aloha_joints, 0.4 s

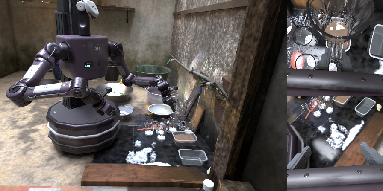R joints 34 50 -39 112 -70 1 -134, 432 -68 392, 6 70 -71, 100 -8 0, 110. L joints -3 28 14 100 -46 -78 -90, 482 458 283, 30 38 -87, 78 -62 0, 20. Torso joints 195. Camera 1195 -700 895, -62 70 -36, 74 68 6
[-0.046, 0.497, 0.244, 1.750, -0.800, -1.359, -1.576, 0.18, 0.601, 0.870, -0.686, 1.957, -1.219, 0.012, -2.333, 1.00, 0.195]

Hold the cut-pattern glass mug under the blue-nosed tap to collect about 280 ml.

[0.141, 0.625, 0.211, 1.465, -0.827, -1.155, -1.726, 0.00, 0.601, 0.871, -0.685, 1.958, -1.219, 0.012, -2.332, 1.00, 0.195]
